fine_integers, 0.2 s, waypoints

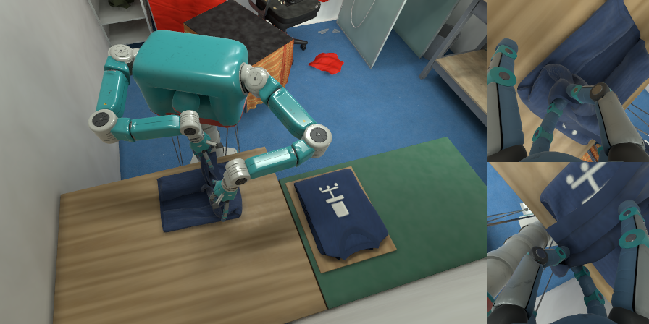R 270 107 168, -8 13 -99, 55 -82 -16, 0, tips 0 -6 122, 76 0 122, 0 8 121, -75 0 122. L 457 207 149, 16 -34 -93, 46 -81 37, 0, tips 0 7 121, 75 0 122, 0 -6 122, -84 0 118. Base. Camera 827 384 1132, -49 -10 -86, -21 98 0
26956,10676,16800,-28576,-8751,531,14,0,-578,12217,7560,0,12214,0,775,12063,-7515,0,12213,45652,20703,14899,26736,7030,1045,0,0,676,12120,7516,0,12222,0,-635,12182,-8384,0,11831,0,0,0

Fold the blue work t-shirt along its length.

27008,10654,16791,-28576,-8743,540,0,0,2369,9547,7639,0,12163,0,-2802,8414,-7506,0,12220,45692,20692,14892,26733,7024,1048,0,0,-2044,9808,7507,0,12229,0,3137,8130,-8474,0,11803,-147,24,-42
